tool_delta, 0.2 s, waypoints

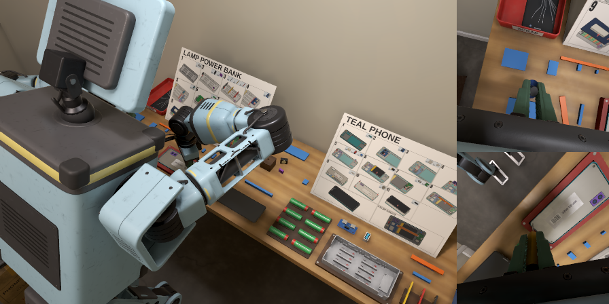R -144 984 821, -1 100 1, -37 -1 93, 13. L -388 989 1085, 25 90 35, 81 0 -58, 10. Base. Camera 1075, -1 75 67, 100 1 0

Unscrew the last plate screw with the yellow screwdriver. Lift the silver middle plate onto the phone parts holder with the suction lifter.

R500500502501500393487 L500500500500500500490 B500500500
